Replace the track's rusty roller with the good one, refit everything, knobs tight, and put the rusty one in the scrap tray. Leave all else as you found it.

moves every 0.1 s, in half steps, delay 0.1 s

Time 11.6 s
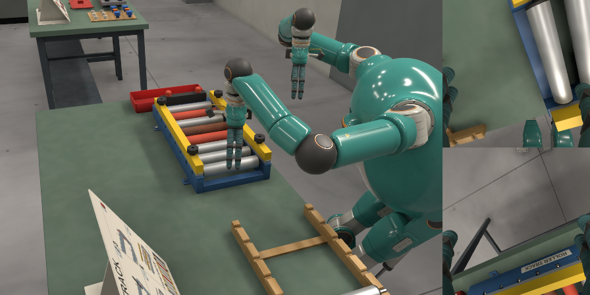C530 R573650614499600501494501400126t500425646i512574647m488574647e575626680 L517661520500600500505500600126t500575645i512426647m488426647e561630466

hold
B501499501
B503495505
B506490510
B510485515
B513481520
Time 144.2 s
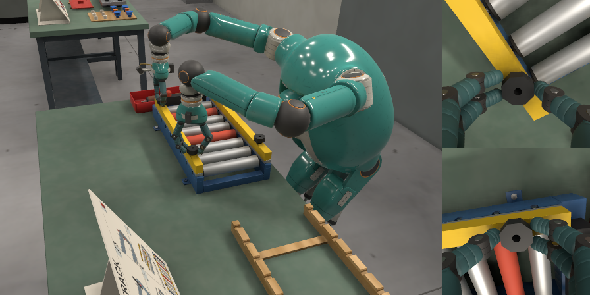C530 R455668618500600500475500597031t500475645i512524646m488523646e486616686 L487668534500600500597500476032t500527646i512477646m488478646e551625500

R501462502500476500500t500491501m500510501 L501474502500496500500m500489501
R506454503500446500500i500506500 L506460503500470500500t500505500
R515456506500418500500m500503500 L516454505500442500500t500500501e511460496
R535470513502406499500e508490518 L537466513500432500500e523458487
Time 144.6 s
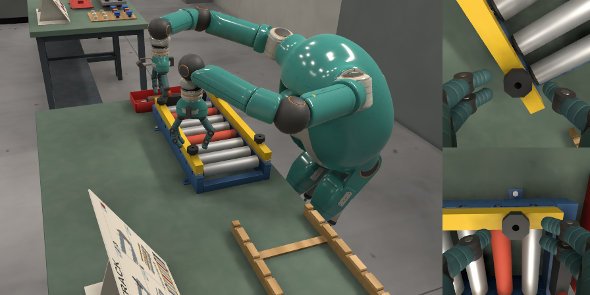C530 R456660619500600500447500585055t500463645i512536646m488535647e487613686 L487661534500600500600500492056t500538645i512465646m488465647e552620500

R553484521502404499500m500501500e513488536 L561484523500430500500m500499500
R565492525499404498500 L573494528500430500500
R569500528499404498500 L578502529502432499500
R569500528499404498500 L579498531500432500500
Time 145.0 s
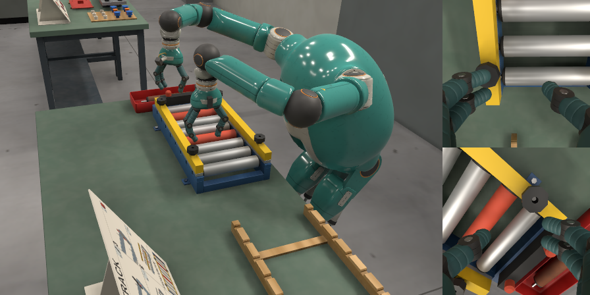C530 R468657624499600500404500528055t500463645i512536646m488536647e490612695 L501658539499600500590501543055t500537646i512465646m488464647e559616494

R570500527502404499500 L579500531499432498500
R570498527502404499500 L578500529501432497500e533484481
R570498527499404498500 L578498529502432499500e533480486
R571500529499404498500 L579498531500432500500e533478486
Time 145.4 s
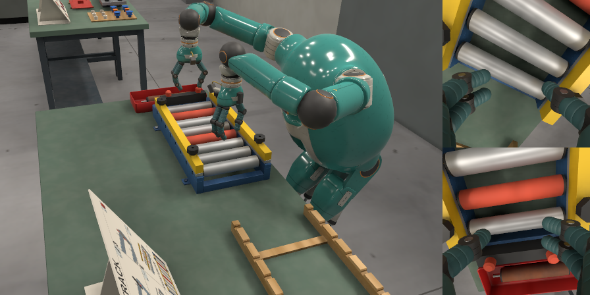C530 R481657629499600500406499465056t500463646i512536646m488536647e492612701 L516658545500600499563501578055t500537646i512465646m488464647e565614491

R570502530501404497500 L577502530501432497500e526480492
R569498528501402497500 L570508527501438497500
R568504526499406498500 L558520522500448500500
R557524520500422500500 L538534515500468500500
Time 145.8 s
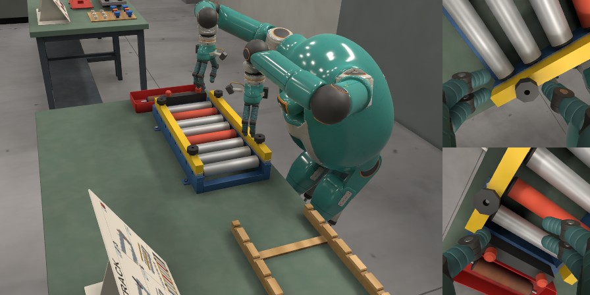C530 R499657636500600500462500407056t500463646i512536646m488536647e497612710 L534660552500600500514500599055t500537646i512465646m488464647e572609488

R541542516502442499500 L518542508502484499500
R521548509501470497500e505510513 L504540502
R506546503499490498500 L500532500
R502528499 L500518500
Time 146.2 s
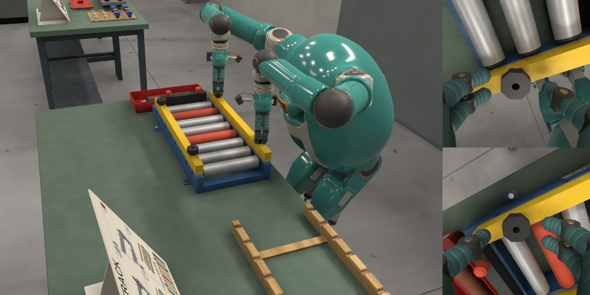C530 R506664638500600500497500400056t500463646i512536646m488536647e498614712 L538667554500600500502500600055t500537646i512465646m488464647e572612487

hold
R500500500
hold
Rt500504500i500496500m500496500 Lt500496500i500504501m500504500
R497502499500502500500t500512500i500488500m500488500 L499496498t500488500i500511501m500512500
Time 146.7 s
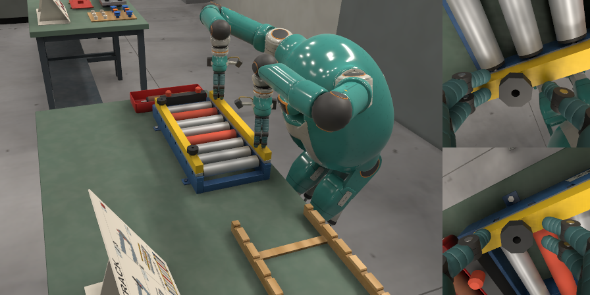C530 R506668638500600500498500400056t500463646i512536646m488536647e498615712 L538669554500600500503500600055t500537646i512465646m488464647e572614487

R495502498t500512500i500488500m500488500 L501494497500502500500t500488500i500512500m500512500
R495502498500504500500t500512500i500488500m500488500 L502496499500504500500t500487500i500512500m500512500
Rt500512500i500488500m500488500 Lt500487500i500513500m500512500
R500500500500504500500t500503499i500499499m500498499 L500500500500504500500t500496498i500502499m500502499
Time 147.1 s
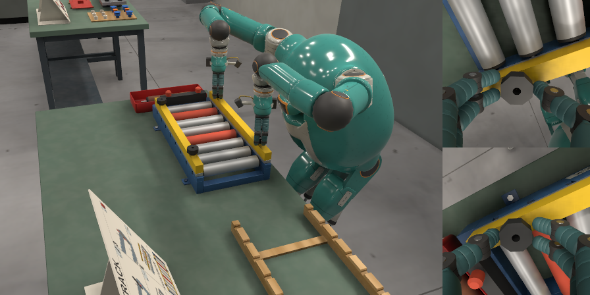C530 R505668638500600500496500400032t500475646i512524647m488524647e498615712 L538669553500600500504500600032t500525646i512476647m488476647e572613487

Rt500513494i500491496m500493496 Lt500487494i500508496m500508496
R500500500500502500500t500525488i500482492m500484493 L500500500500502500500t500476488i500517492m500517492
R500500500500504500500t500530485i500477491m500480492 L500498500500504500500t500470485i500521491m500521491
R501498497500506500500t500528486 L499498498500508500500
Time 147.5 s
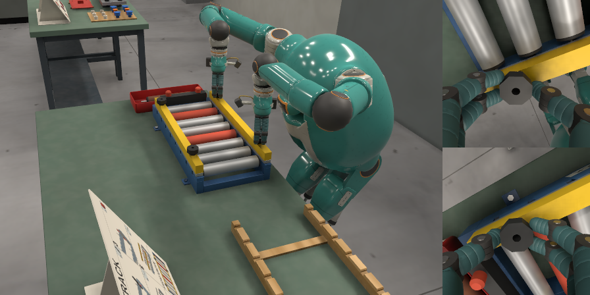C530 R505669638500600500493500400025t500478645i512522646m488519645e498615713 L538669554500600500506500600025t500522645i512480646m488480646e572613487

R501498497500514500500t500530486i500476491m500480493 L499498498500514500500t500470485i500522491m500522491
R501498497500544500500 L499498498500544500500
R501498497500576500500 L499498498500574500500
R501498497500590500500 L499498498500588500500
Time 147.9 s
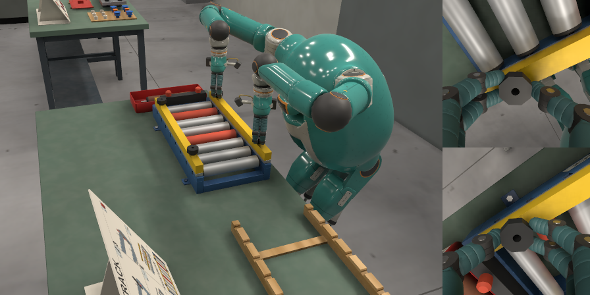C530 R505669639500600500470500405024t500479645i512521646m488518645e498615713 L538669554500600500530500595024t500521645i512480645m488480645e571615487

R499498498500592500500 L499498498501592502500
R499498498500592500500 L499498498503594501500
R498498497502594499500e501488497 L499498498502592499500e499508498
R498498497502594499500 L499498498500592500500
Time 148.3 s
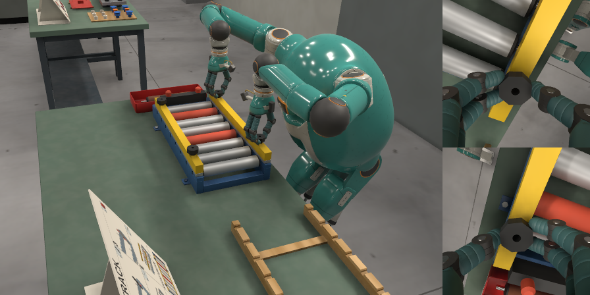C530 R506669639500600500417500445024t500478645i512521646m488518645e499614712 L538669554500600500584500554024t500521645i512480645m488480645e571618487

R498498497500592500500 L499498498500592500500
R498498497500592500500 L497498499500592500500
R496498498500588500500 L498498501502586499500e499504498
R496498498500558500500 L498498501502554499500
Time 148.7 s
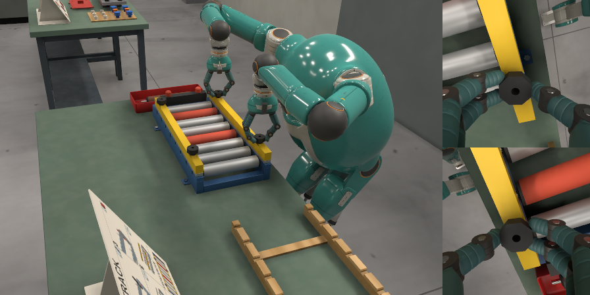C530 R506669639500600500400500501024t500478645i512521646m488518646e499613712 L538669553500600499600500498024t500521645i512480645m488480645e570621487

L498498501500522500500
hold
hold
R500500500500500500500
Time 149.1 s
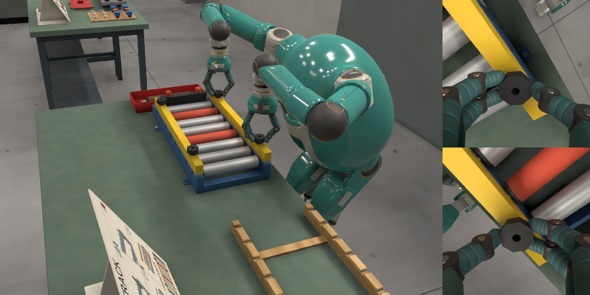C530 R506669639501600500403500525024t500478645i512521646m488518645e499613712 L538669553500600500597500474024t500521645i512480645m488480645e570620487

hold
hold
hold
R496500498t500526488i500479492m500484494 L498498501500500500500t500474488i500519493m500519493
R495498496500504500500t500511496i500491498m500493498 Lt500489496i500508498m500508498
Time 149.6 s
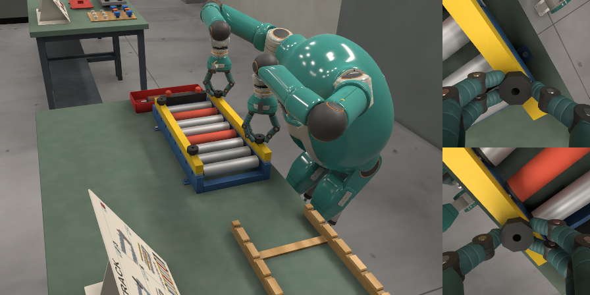C530 R506669639500600500403500524024t500479645i512521646m488518646e499613712 L538669553500600500597500475024t500522645i512480645m488480645e570620487

Rt500499500i500501500m500501500 L498496501t500501500i500499500m500499500
R496498498498504501500t500499500i500502500m500502500 Lt500502500i500498500m500498500
R496498498t500498500i500503500m500503500 Lt500502500i500497500m500497500
R497494499t500498500i500504500m500504500 L500494500t500502500i500496500m500497500
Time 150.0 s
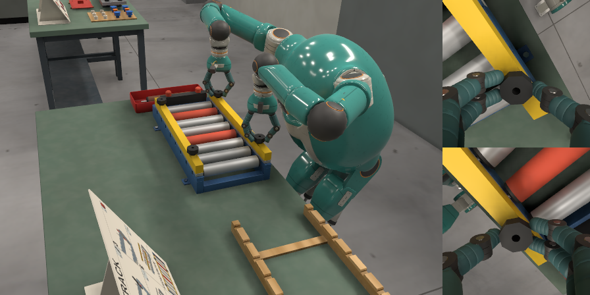C530 R506668638500600500403500526029t500475645i512523646m488520646e499612712 L538668554500600500597500475030t500525645i512478646m488478646e570620487

R497474499t500491499i500510500m500512500 L500476500t500510500i500490500m500490500
R499450503t500484499i500513500m500516500 L503450498500502500500t500514500i500486500m500486500
R505422513m500513501 L512422493t500511500
R510404522t500494500 L522404490m500493500
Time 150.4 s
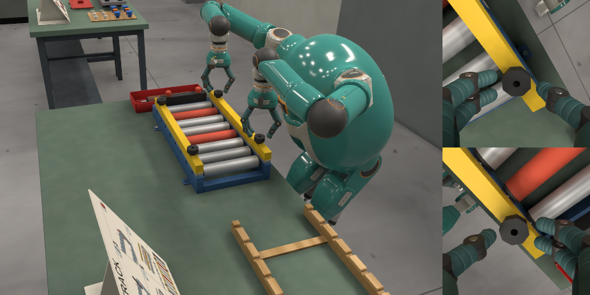C530 R505663638500600500404500526047t500466645i512531646m488530646e500611713 L538663553500600500597500474047t500533645i512469646m488469646e570617487

R510412522i500503500 L522414490e520456503
R507436517t500501501 L517436493e517464502
R502468508 L509466495
R499490503
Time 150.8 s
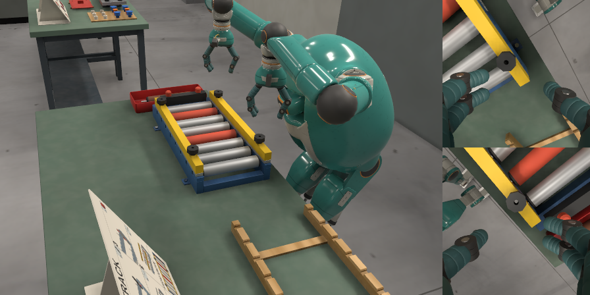C530 R508645643500600499403500526060t500460645i512537646m488537647e504605715 L543645552499600500596501473059t500539645i512463646m488463646e574608487

Li500499501
hold
hold
hold
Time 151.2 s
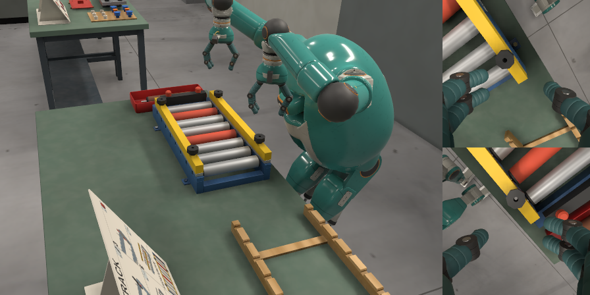C530 R507643643500600500403500526060t500460646i512537646m488537647e504605715 L543644551500600500596500473060t500539645i512462647m488462646e574608488

hold
hold
hold
hold
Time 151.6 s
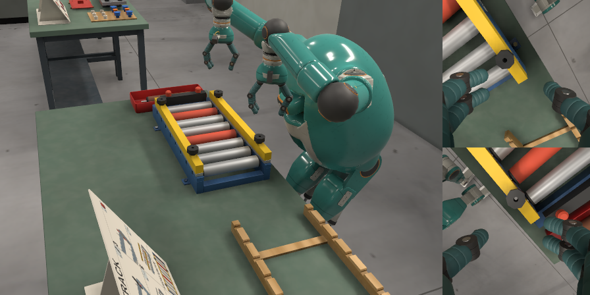C530 R507643643500600500403500526060t500460646i512537646m488537647e504605715 L543644551500600500596500473060t500539645i512462647m488462646e574608488

hold
hold
hold
hold
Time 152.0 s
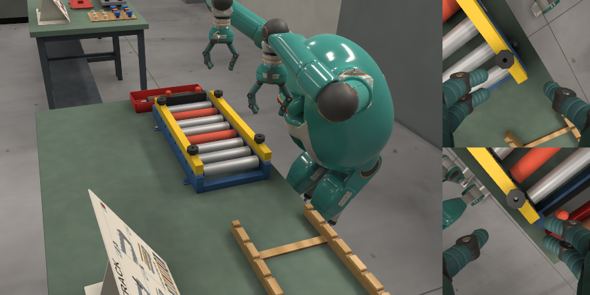C530 R507643643500600500403500526060t500460646i512537646m488537647e504605715 L543644551500600500596500473060t500539645i512462647m488462646e574608488

done
